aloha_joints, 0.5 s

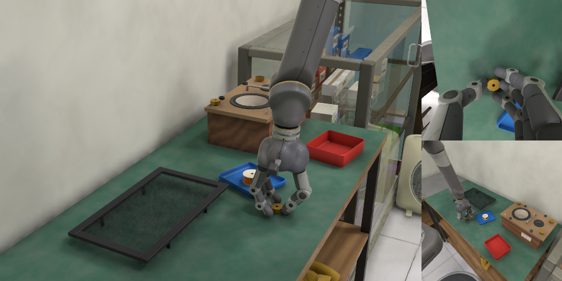R joints -19 45 -3 120 1 14 19, 494 117 25, 4 -1 -100, 98 -17 5, 23, tips 0 -20 176, 30 14 177, 0 26 179, -30 13 176. Torso joints 843. Base. Camera 378 1218 683, 22 -88 -41, -97 -24 -1
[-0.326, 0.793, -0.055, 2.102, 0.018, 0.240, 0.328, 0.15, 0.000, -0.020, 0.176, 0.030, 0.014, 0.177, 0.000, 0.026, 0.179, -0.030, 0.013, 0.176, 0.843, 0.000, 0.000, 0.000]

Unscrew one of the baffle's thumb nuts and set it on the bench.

[-0.326, 0.794, -0.055, 2.103, 0.018, 0.237, 0.328, 0.19, 0.000, -0.024, 0.176, 0.030, 0.018, 0.177, 0.000, 0.030, 0.179, -0.030, 0.017, 0.176, 0.843, 0.000, 0.000, 0.000]
